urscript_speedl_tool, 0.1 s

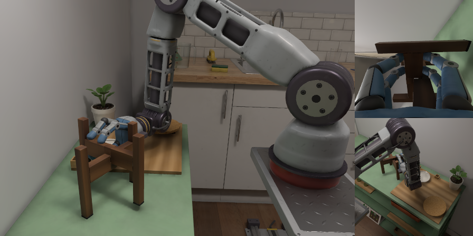R -185 327 634, -51 -2 -86, -1 100 -1, 33, tips 18 -25 146, 18 24 146, -18 24 146, -18 -25 146. Camera 451, 1 36 93, 100 -3 0

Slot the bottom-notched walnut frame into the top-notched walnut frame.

speedl(in_tool([0.001, 0.014, -0.004, 0.00, 0.00, 0.00]), a=5)
rq_move(218)
set_thumb([0.000, 0.000, 0.000])
set_index([0.000, 0.000, 0.000])
set_middle([0.000, 0.000, 0.000])
set_ring([0.000, 0.000, 0.000])
